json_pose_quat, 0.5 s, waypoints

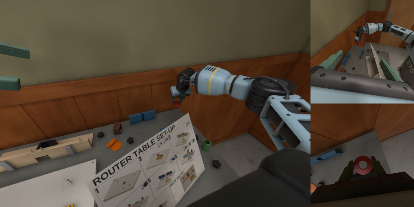R 634 -372 178, 34 -5 -94, -15 -99 -1, 51. L 400 140 526, 25 -88 -40, -96 -17 -21, 110. Base. Camera 106 -31 592, 77 -28 -57, -34 -94 0
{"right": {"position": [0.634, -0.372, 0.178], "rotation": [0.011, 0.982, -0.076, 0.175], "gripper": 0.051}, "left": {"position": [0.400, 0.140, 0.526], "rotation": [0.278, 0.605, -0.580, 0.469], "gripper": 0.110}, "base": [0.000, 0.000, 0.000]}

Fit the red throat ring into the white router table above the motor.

{"right": {"position": [0.635, -0.371, 0.178], "gripper": 0.041}, "left": {"position": [0.401, 0.140, 0.526]}, "base": [-0.028, 0.051, 0.031]}
